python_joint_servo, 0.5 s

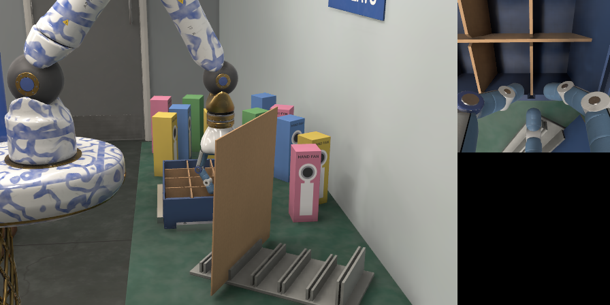R joints 12 31 6 123 -7 27 34, 439 -43 87, 0 0 -100, 83 -56 0, 27, tips 0 -21 147, 19 11 147, -19 11 147. Torso joints 580. Base. Camera 244 -1251 569, 17 94 -31, 98 -17 0
arm.servo_j([0.202, 0.538, 0.104, 2.139, -0.122, 0.470, 0.585])
arm.gripper.move(0.027)
arm.move_thumb(0.000, -0.021, 0.147)
arm.move_index(0.019, 0.011, 0.147)
arm.move_middle(-0.019, 0.011, 0.147)
torso.move(0.580)
base.move(0.000, 0.000, 0.000)

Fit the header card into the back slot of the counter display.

arm.servo_j([0.387, 0.321, 0.188, 2.059, -0.076, 0.777, 0.219])
arm.move_thumb(0.000, -0.021, 0.146)
arm.move_middle(-0.020, 0.010, 0.147)
